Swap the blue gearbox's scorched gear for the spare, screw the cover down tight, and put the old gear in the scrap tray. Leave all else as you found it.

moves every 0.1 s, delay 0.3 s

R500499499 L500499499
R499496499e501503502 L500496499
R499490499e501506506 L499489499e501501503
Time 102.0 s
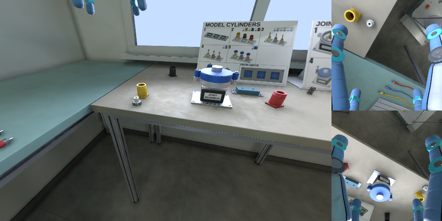C531 R554476294500600500412500548126t500427623i572500623m500572623r428500623e603436242 L474488334501600501588499452126t500573623i573500623m500427623r427500623e403447323 E528533

R499482499e501504508 L499481499e502500505
R500476499e500498507 L500476499e503495505
R500473499e498493506 L500473499e503490504
R499477498e498492505 L500477499e502489503
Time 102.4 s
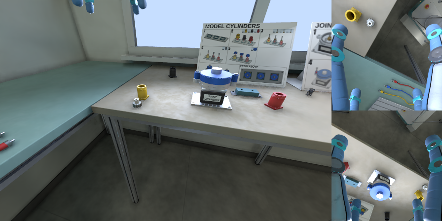C531 R553476294500600500412500548126t500427623i572500623m500572623r428500623e603441244 L474487334501600500588499452126t500573623i573500623m500427623r427500623e404450324 E528533

R499480499e499491504 L500480499e502488502
R499480499e498490504 L500480499e502488502
R500480499e498491504 L500480499e502489502
R500483499e499493504 L499483499e502491502
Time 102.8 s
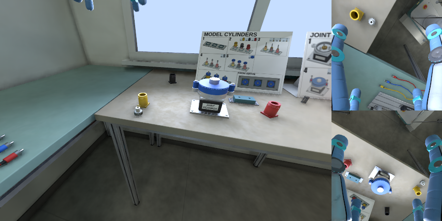C531 R554474294500600500412500548126t500427623i572500623m500572623r428500623e603446246 L475486334501600500588499452126t500573623i573500623m500427623r427500623e405454325 E528533

R499488499e499496504 L499488499e501494502
Re499501504 Le502500502
hold
hold
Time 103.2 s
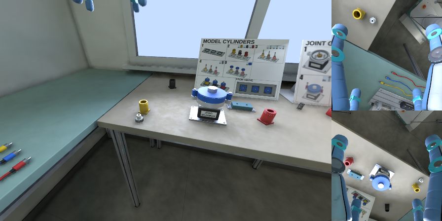C531 R554475294500600500412500548126t500427623i572500623m500572623r428500623e602451248 L474487334501600500588499452126t500573623i573500623m500427623r427500623e406458326 E528533

hold
R500498499
E495500
E474502
E443505
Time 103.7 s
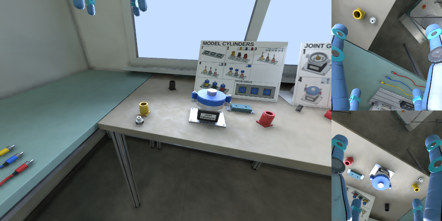C531 R554476294500600500412500548126t500427623i572500623m500572623r428500623e602453248 L475488334501600500588499452126t500573623i573500623m500427623r427500623e406459326 E528533

E416508
E406508
E418507
E447505
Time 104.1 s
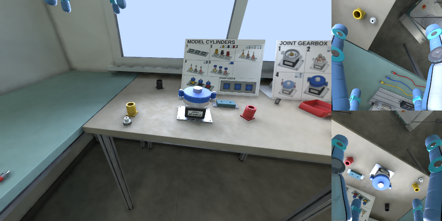C532 R540476303500600500405500530126t500427623i572500623m500572623r428500623e596452268 L455488327501600500595499470126t500573623i573500623m500427623r427500623e389459306 E517534

hold
hold
hold
hold
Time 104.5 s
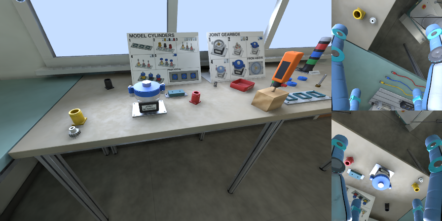C534 R517475312500600500400500502126t500427623i572500623m500572623r428500623e581452294 L429487311501600501600499498126t500573623i573500623m500427623r427500623e371459273 E501535

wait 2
B501500501
B508500505
B520500514
B533501526
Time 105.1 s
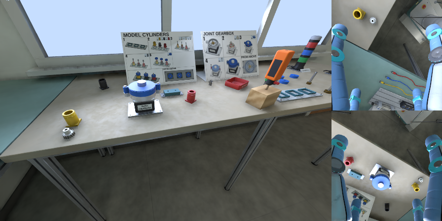C534 R517475312500600500400500501126t500427623i572500623m500572623r428500623e581452295 L428487310501600501600499499126t500573623i573500623m500427623r427500623e371458271 E500535

B544501534
R498500502 L498500502 B553502540
B558503542
B559505537
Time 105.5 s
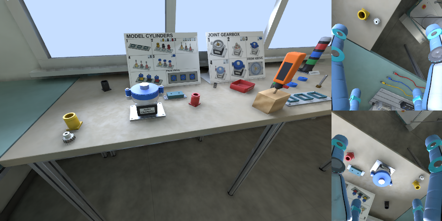C534 R517475312500600501400500501126t500427623i572500623m500572623r428500623e580452299 L428487310501600501600499499126t500573623i573500623m500427623r427500623e370459273 E500535

B555506530
B548506521
B538507507
R501497495 L501497496 B525508494
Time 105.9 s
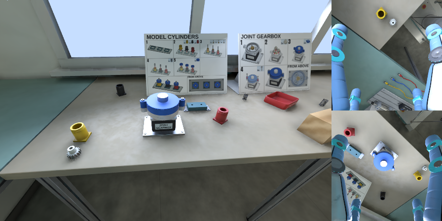C534 R516475312500600500400500501126t500427623i572500623m500572623r428500623e579452299 L427487310501600501600499499126t500573623i573500623m500427623r427500623e370458271 E500535

B511509484
hold
hold
hold
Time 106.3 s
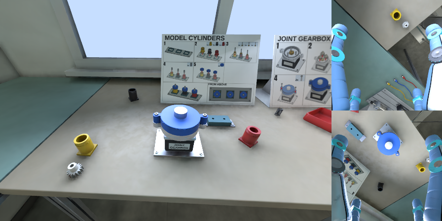C534 R516476312500600500400500501126t500427623i572500623m500572623r428500623e582451293 L428488310501600500600499499126t500573623i573500623m500427623r427500623e372458272 E500535

hold
hold
hold
hold
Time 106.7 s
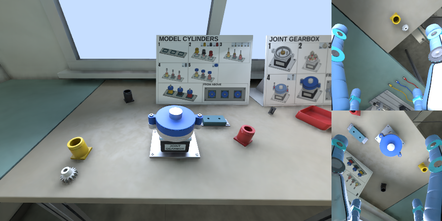C534 R517475312500600500400500501126t500427623i572500623m500572623r428500623e581451294 L428487310501600501600499499126t500573623i573500623m500427623r427500623e371458271 E500535

hold
R500499500
R503499499t500504500i496500500m500496500r504500500 B500500500
R513502497500499500500t500512500i488500500m500488500r512500500e516495496
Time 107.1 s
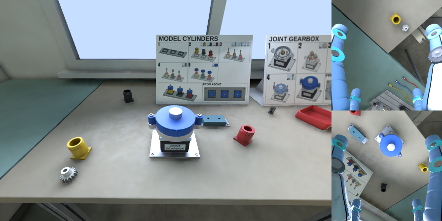C534 R517475312500600500400500501126t500427623i572500623m500572623r428500623e581452295 L428487310501600501600499499126t500573623i573500623m500427623r427500623e371458271 E500535

R526505495e532489491
R540508493500498500500t500510499i490500499m500490499r510500499e546486484
R548511492500497500500t500507499i490500499m500490499r510500499e551485478
R551512492500497500500t500506500i489500500m500489500r511500500e552491474
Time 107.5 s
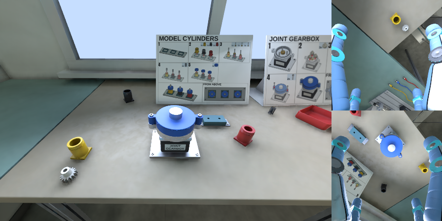C534 R520476311500600500400500500117t500435624i565500624m500565624r435500624e588449292 L428487310501600501600499499126t500573623i573500623m500427623r427500623e371458271 E500535

R551512492500497500500t500505500i488500500m500488500r512500500e549501474
R551513492500497500500t500505500i487500500m500487500r513500500
R551513492500497500500t500507500i488500500m500488500r512500500
R552513492500497500500t500508500i495500500m500495500r505500500
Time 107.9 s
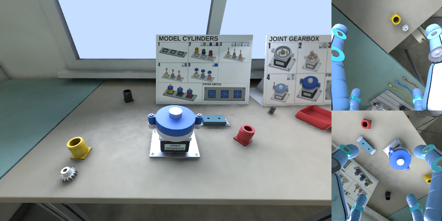C534 R541482308500600501400500497095t500444623i553500623m500553623r447500623e610446282 L428487310501600501600499499126t500573623i573500623m500427623r427500623e371458271 E500535

R551512492500497500500t500509500i495500500m500495500r505500500
R551512492499497500500t500509500i496500500m500496500r504500500
R551512492500497499500t500499500i497500500m500497500r503500500
R551512492500497499500t500506499i486500497m500486497r514500497
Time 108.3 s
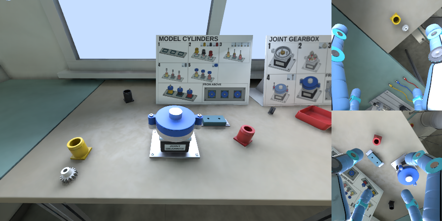C534 R564489305499600501400499492076t500453623i541500623m500541623r459500623e628451267 L428488310501600501600499499126t500573623i573500623m500427623r427500623e371459271 E500535

R551512492500497500500t500503500i499500500m500499500r501500500
R552513492500497500500t500508499i491500498m500491498r509500498
R552513492500497499500t500502500i505500501m500505501r495500501
R551512492500497499500
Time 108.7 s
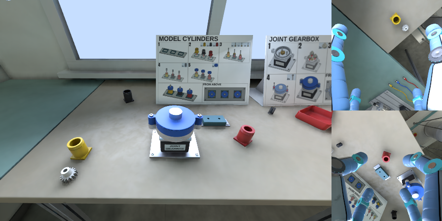C534 R586495302500600500401500487062t500458623i534500622m500534622r466500622e639452249 L428488310501600501600499499126t500573623i573500623m500427623r427500623e371459271 E500535

R551512492500497500500i506500501m500506501r494500501
R551512492500498500500t500500501
R550512492500498500500
R546511493500497499500
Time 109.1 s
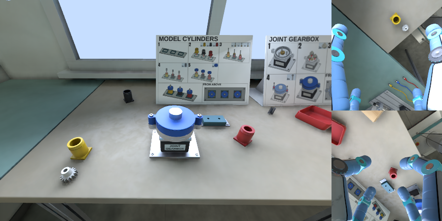C534 R609501298500600500402500483060t500462623i535500623m500535623r465500623e643450232 L428488310501600501600499499126t500573623i573500623m500427623r427500623e371459271 E500535

R540510493500497499500
R529507495
R520504497500499500500
R510501498
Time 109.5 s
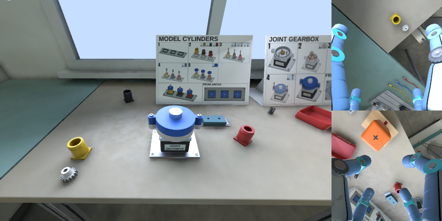C534 R630506295500600500402500479062t500462623i537500623m500537623r463500623e644447224 L428487310501600501600499499126t500573623i573500623m500427623r427500623e371459271 E500535

hold
hold
hold
hold
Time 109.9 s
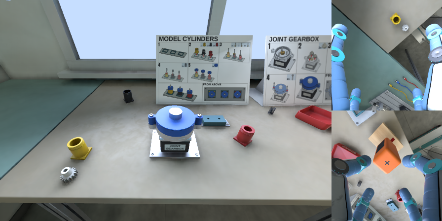C534 R637508294499600500403499477062t500462623i537500623m500538623r463500623e644447222 L428488310501600501600499499126t500573623i573500623m500427623r427500623e371459271 E500535

hold
hold
R500498499
hold
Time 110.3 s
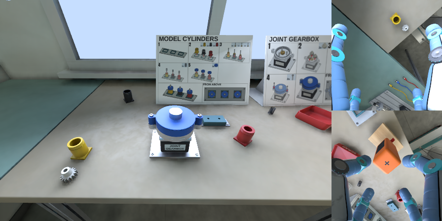C534 R637508294500600500403500477062t500462623i538500623m500538623r463500623e644447222 L428488310501600501600499499126t500573623i573500623m500427623r427500623e371459271 E500535

hold
hold
R500511499t500503500i497500500m500497500r503500500
R499524499500501500500t500510497i486500497m500486497r514500497
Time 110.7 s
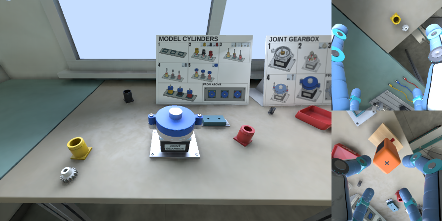C534 R637508294500600500403500477062t500462623i537500623m500538623r462500623e644447222 L428488310501600501600499499126t500573623i573500623m500427623r427500623e371459271 E500535

R499534500t500504499i495500499m500495499r505500499
R500538500t500511497i485500496m500485496r515500496
R500538499t500496502i505500502m500505502r495500502
R500535499t500496501m500506502r494500502
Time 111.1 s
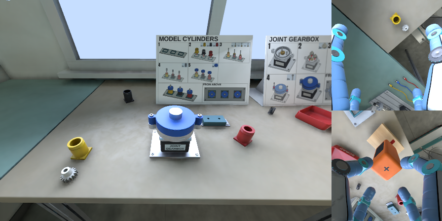C534 R637518294500600500402499478047t500469622i530500621m500530621r470500621e644449224 L428488310501600501600499499126t500573623i573500623m500427623r427500623e371459271 E500535

R500528499t500493502i509500503r491500503
R501519499i505500501r495500501
R500513499t500499500i502500500r498500500
R500510499
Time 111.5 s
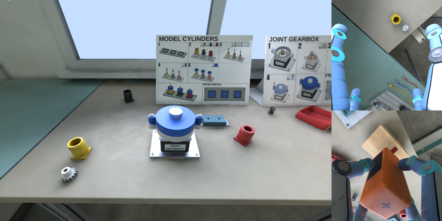C534 R637533294499600499402499478054t500466623i533500623m500533623r467500623e645454227 L428488310501600501600499499126t500573623i573500623m500427623r427500623e371459271 E500535

R500506499
hold
hold
hold
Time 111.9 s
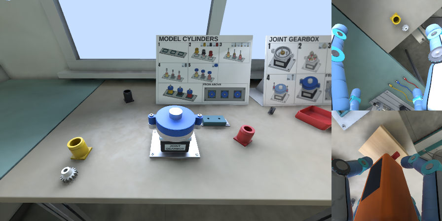C534 R637538294499600500402499478056t500465623i535500623m500534623r465500623e646456228 L428488310501600501600499499126t500573623i573500623m500427623r427500623e371459271 E500535

Rt500505500i495500500m500495500r505500500 Lt500492500i491500500m500509500r509500500
Lt500488500i488500500m500512500r512500500
Rt500505500i495500500m500495500r505500500 Lt500489500i489500500m500511500r511500500
Rt500505500i495500500m500495500r505500500 Lt500491499i490500499m500510499r510500499
Rt500505500i495500500m500495500r505500500 Lt500494500i489500500m500511500r511500500
Rt500505500i495500500m500495500r505500500 Lt500495500i489500500m500511500r511500500
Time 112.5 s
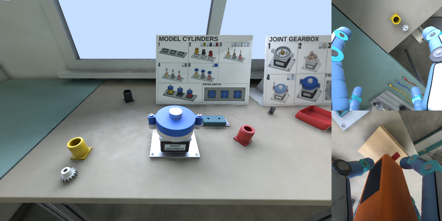C534 R637538294499600500402499478048t500469623i531500623m500531623r469500623e646456228 L428488310501600501600499499113t500564623i563500624m500437624r437500624e371459271 E500535

Rt500502500i495500500m500495500r505500500 Lt500495500i488500500m500512500r512500500
Rt500499500i495500500m500499500r500500499 Lt500494500i488500500m500512500r512500500
Rt500506498i492500497m500492497r508500497 Lt500492500i488500500m500512500r512500500
Rt500517492i478500489m500477489r523500489 Lt500491500i488500500m500512500r512500500
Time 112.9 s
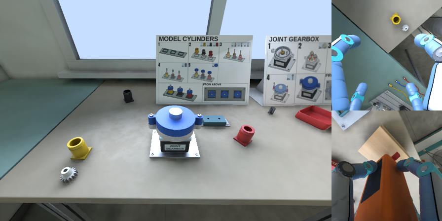C534 R637538294499600500402499478040t500474623i526500623m500527623r473500623e646455228 L428488310501600501600499499094t500556623i551500623m500449623r449500623e371459271 E500535

Rt500526487i467500480m500466480r535500480 Lt500491500i488500500m500512500r512500500
Rt500521490i473500485m500472485r529500485 Lt500492500i495500500m500505500r505500500
Rt500520491r528500486 Lt500488500i495500500m500505500r505500500
Lt500488500i496500500m500504500r504500500
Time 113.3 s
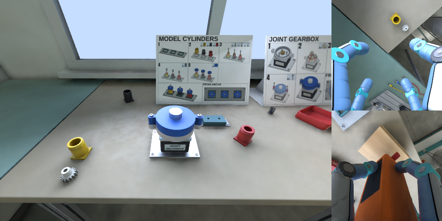C534 R637538294499600500402499478037t500475623i524500623m500525623r474500623e645456228 L428488310501600501600499499071t500546623i538500623m500462623r462500623e371459271 E500535

Lt500498500i494500499m500506499r506500499
Lt500490497i480500494m500520494r520500494
Lt500496499i495500499m500505499r505500499
Lt500486496i487500495m500513495r513500495
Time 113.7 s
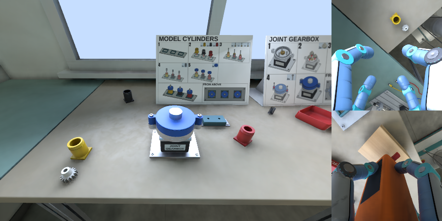C534 R637538294499600500402499478036t500475623i524500623m500525623r474500623e646456228 L428488310501600501600499499051t500534623i531500623m500469623r469500623e371459271 E500535

Lt500500502i509500503m500491503r491500503
hold
Lt500505502
Li505500501r495500501
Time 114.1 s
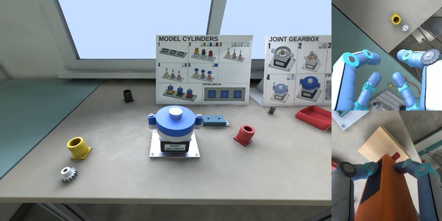C534 R637538294499600500402499478036t500475623i524500623m500525623r474500623e646456228 L428488310501600501600499499031t500525621i519500620m500481620r481500620e371459271 E500535

Lt500501500m500498500
hold
R500492499
R499483499
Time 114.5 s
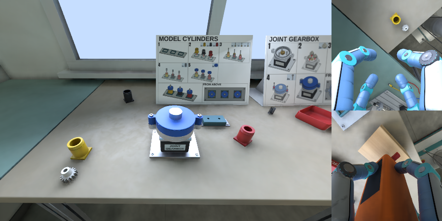C534 R637538294499600500402499478036t500475623i524500623m500525623r474500623e646456228 L428488310501600501600499499045t500529623i529500623m500471623r471500623e371459271 E500535

R499471500
R499459500t500521490i472500484m499471484r530500485
R499451500t500523488i469500481m499468481r533500481
R498447499t500526486i466500478m499465478r536500478
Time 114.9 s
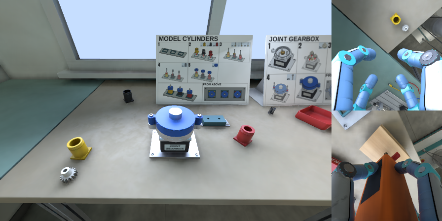C534 R637532294499600500402499478036t500475623i524500623m500525623r474500623e645453227 L428487310501600501600499499045t500530623i529500623m500471623r471500623e371459271 E500535

R491453500500503500500t500527485i464500476m499463476r537500476 L500499499500495500500e499496498
R480465502500509500500m499464476 L500499499500486500500e499486495
R470478504500514500500m499464476 L499499499500476500500e498481492
R463488504500517500500 L499498499500468500500
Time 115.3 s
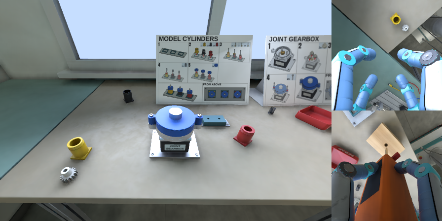C534 R635511294500600500402500480036t500476623i524500622m500524623r475500623e644447223 L428487310501600501600499502045t500530623i529500623m500471623r471500623e371458271 E500535

R459494505500518500500e499503517 L500498499500468500500
R457495505500518500500 L500499500500473500500
R457494505500518500500 L504501500499480498500
R458496504500519500500 L511504499497487495500
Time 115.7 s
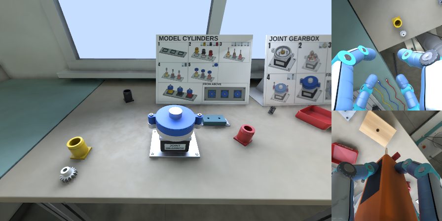C534 R620505296500600500400500504036t500476623i524500622m500524623r475500623e644448228 L428487310500600500590499543045t500530623i529500623m500471623r471500623e370452269 E500535

R458495505500519501500 L519508499496491491500
R458495505500518501500 L526510500494490488500
R458495504500518500500 L529511501493489487500
R457495505500519500500 L530512500493489487500
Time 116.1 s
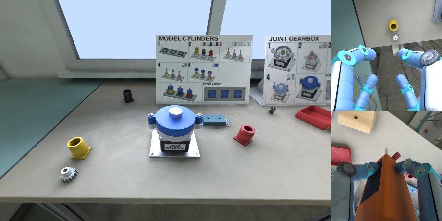C534 R601504299500600500405500532036t500476623i523500622m500524623r475500623e642452239 L433489310508600497578496563045t500530623i529500623m500471623r471500623e371454270 E500535

R458495505500519500500 L530513499494489487500
R458495504501519500500 L529513500494489486500
R457495504501519500500m499464476 L529512499493489486500
R457495504500518501500m499464476 L530512499493488486500
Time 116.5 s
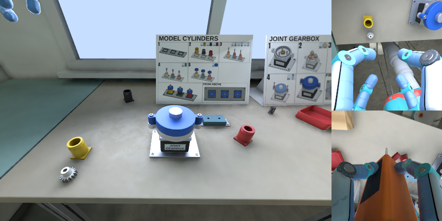C534 R583503301500600500417500556036t500476623i523500622m500524623r475500623e637455254 L446495311529595489565489576045t500530623i529500623m500471623r471500623e374459274 E500535

R458495504500518501500m499464476 L530513500493488486500
R459494504500519500500m499464476e472498531 L530513500493489486500
R458494504500519500500m499464476e470495529 L529512499494489487500
R457495504500518500500m499464476r537499477 L529512499494489487500
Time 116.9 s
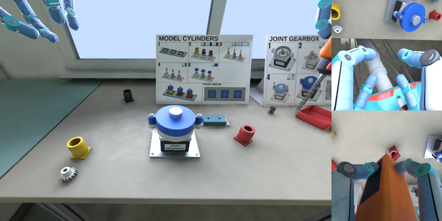C534 R564502304500600500436500577036t500476623i523500622m500524623r475500623e628457269 L460501311550585486547487587045t500530623i529500623m500471623r471500623e375467276 E500535

R458495504500518500500m499464476r537499477 L530513499493489486500
R459495504500519501500m498464476r537499477 L530512499493488486500
R458495504501519501500m498464476r537499477 L530512498493488486500
R458494503501518500500m498464476r537499477 L530513498493489486500
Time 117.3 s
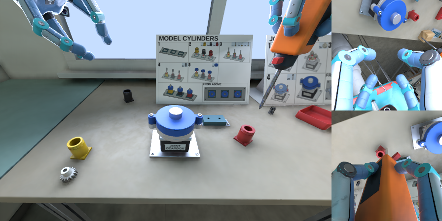C534 R546500306500600500460500592036t500476623i524500622m500524623r475500623e613455282 L474507311568572487530489595045t500530623i529500623m500471623r471500623e377477278 E500535

R460494503500517500500m498464476r537499477 L528512499494490487500
R465495503500515500500m498464476r537499477 L526510499495490489500
R473496502501512500500m498464476r537499477 L521508498496492491500
R480496501501509500500i465499477m498464476r537499477 L515506498497494493500
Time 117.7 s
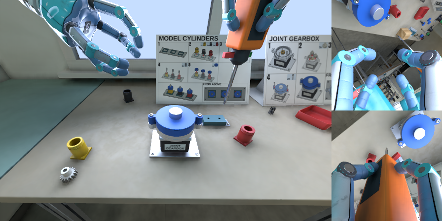C534 R528499309500600500487500599036t500476623i524500622m500524623r475500623e598453290 L487513311583555493512495599045t500530623i529500623m500471623r471500623e380488278 E500535

R488497500500506501500i465499477m498464476r537499477 L509503499498496496500
Ri465499477m498464476r537499477 L504500499
R500497499i465499477m498464476r537499477
Ri465499477m498464476r537499477
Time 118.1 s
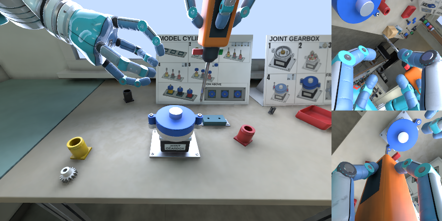C534 R518498310500600500502500600036t500476623i524500622m500524623r475500623e589453293 L495516311589546498502500600045t500530623i529500623m500471623r471500623e383493278 E500535

Ri465499477m498464476r537499477
Ri465499477m498464476r537499477
Ri465499477m498464476r537499477
Ri465499477m498464476r537499477 L500497498
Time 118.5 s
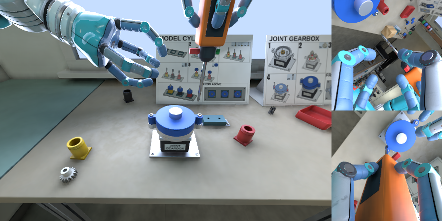C534 R518498310500600500502500600036t500476623i524500622m500524623r475500623e589453293 L495516311589546499501500600045t500530623i529500623m500471623r471500623e383493278 E500535

Ri465499477m498464476r537499477
Ri465499477m498464476r537499477
Ri465499477m498464476r537499477
Ri465499477m498464476r537499477
Ri465499477m498464476r537499477 L502499499
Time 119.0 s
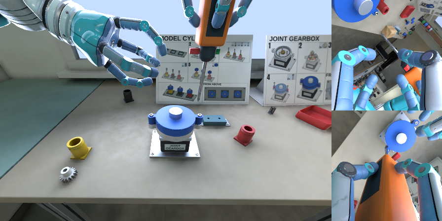C534 R518498310500600500502500600036t500476623i524500622m500524623r475500623e589453293 L495515311589546499501500600045t500530623i529500623m500471623r471500623e382493278 E500535

Ri465499477m498464476r537499477 L510498501
Ri465499477m498464476r537499477 L518498502
Ri465499477m498464476r537499477 L520498501
Ri465499477m498464476r537499477 L517498501
Ri465499477m498464476r537499477 L514499500
Ri465499477m498464476r537499477 L512499498
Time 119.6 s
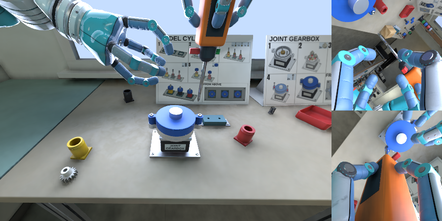C534 R518498310500600500502500600036t500476623i524500622m500524623r475500623e589453293 L500515312589546499502500600045t500530623i529500623m500471623r471500623e387493282 E500535

Ri465499477m498464476r537499477 L511498498
Ri465499477m498464476r537499477 L511498499
Ri465499476m498464476r537499477 Lr497500501
Ri465499477m498464476r537499477 L500499499
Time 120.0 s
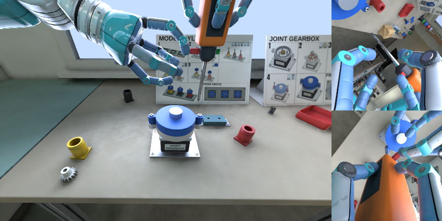C534 R518498310500600500502500600036t500476623i523500623m500524623r475500623e589453293 L506515312589546499501500600045t500530623i529500623m500471623r472500623e392493285 E500535

Ri465499477m498464476r537499477 L487499499
Ri465499477m497464476r537499477 L474499499
Ri465499477m497464476r537499477 L465500499500500505500
R501499499i465499477m497464476r537499477 L463502499500500510500
